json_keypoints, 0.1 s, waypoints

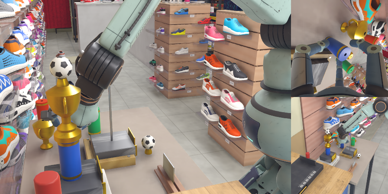R 574 175 63, 43 -44 -79, 14 -83 54, 58, tips 0 -37 146, 32 18 146, -32 18 146. Base. Camera 362 886 409, 2 -94 -34, -100 -2 0
{"arm": {"points": [521.6, 227.5, 157.2, 568.2, 207.4, 41.7, 579.3, 142.8, 83.6], "thumb": [0.0, -36.8, 146.4], "index": [31.9, 18.5, 146.5], "middle": [-32.1, 18.4, 146.4]}, "base": [0.0, 0.0, 0.000]}

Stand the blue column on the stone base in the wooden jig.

{"arm": {"points": [521.7, 226.0, 157.9, 568.7, 203.3, 44.7, 579.1, 146.5, 80.9], "thumb": [0.0, -31.8, 146.4], "index": [27.9, 16.5, 146.5], "middle": [-28.1, 16.4, 146.4]}, "base": [0.0, -0.2, 0.000]}
